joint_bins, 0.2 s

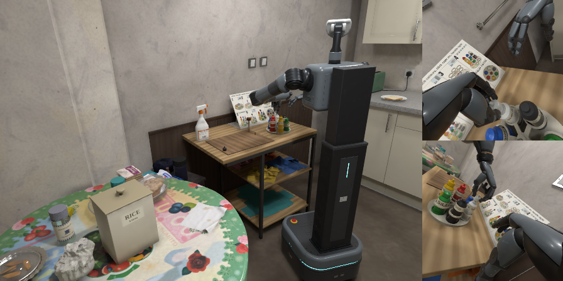R joints 55 26 -22 39 92 -72 -77, 707 -161 135, 7 28 -96, 26 92 29, 96, tips 17 -13 122, 29 106 123, 6 107 125, -18 107 121. L joints 49 38 -64 95 28 -64 61, 639 50 149, 1 0 -100, -99 17 -1, 19, tips 16 -28 124, 25 -65 125, 6 -64 125, -14 -43 56. Torso joints 744. Base. Camera -1325 985 762, 91 -18 -37, -21 -98 -5

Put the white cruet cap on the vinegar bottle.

128 128 128 129 128 128 128 254 128 128 128 128 128 128 128 128 128 128 128 128 123 129 128 128 121 135 132 13 128 128 128 128 128 128 128 128 128 128 128 128 128 128 128 128
